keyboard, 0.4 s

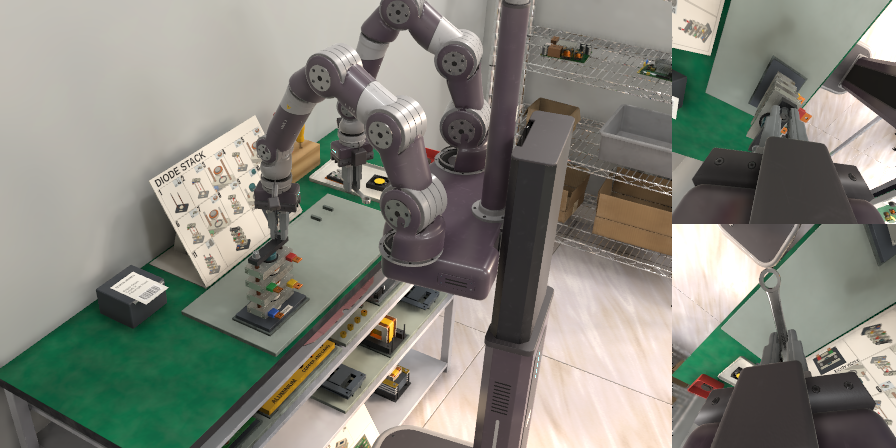R 37 1112 1863, 0 100 0, -89 0 -46, 13. L -133 1113 1652, 1 100 0, 98 -1 -19, 14. Base. Camera 1324, 0 55 83, 100 0 0

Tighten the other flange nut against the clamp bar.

R> x13 L> w1 z34
